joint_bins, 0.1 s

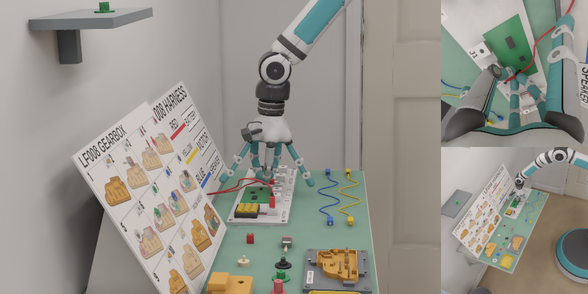R joints 10 66 73 -1 35 87, 709 -122 43, 10 -3 -99, -12 -99 2, 8, tips 0 -11 146, 97 -31 142, 7 10 146, -8 11 146, -100 -33 140. Torso joints 778. Camera 1033 1455 521, -14 -96 -24, -99 15 -4

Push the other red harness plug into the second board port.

129 122 135 128 127 126 0 128 128 128 128 128 128 128 128 128 128 128 128 128 128 128 128
